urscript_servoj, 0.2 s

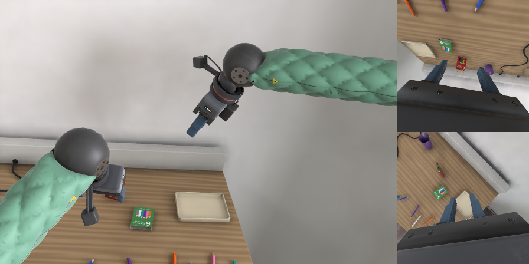R joints -3 116 8 110 -79 60 13, 703 -588 232, 48 -4 -88, 19 -97 15, 32. L joints 76 1 -63 93 -121 83 26, 746 -340 142, 33 -51 -79, 83 55 -1, 72. Torso joints 463. Camera 180 185 697, 49 -74 -46, -79 -60 13
servoj([-0.0506, 2.0179, 0.1344, 1.9255, -1.3786, 1.0393, 0.2221]) # right
rq_move(181) # right
servoj([1.3227, 0.0144, -1.0971, 1.6265, -2.1179, 1.4452, 0.4545]) # left
rq_move(88) # left
set_torso([0.463])

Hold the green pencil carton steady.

servoj([-0.2091, 2.0832, 0.2128, 1.8370, -1.3368, 1.0040, 0.1680]) # right
servoj([1.3604, -0.0748, -1.1247, 1.5275, -2.1072, 1.4890, 0.4769]) # left
set_torso([0.462])
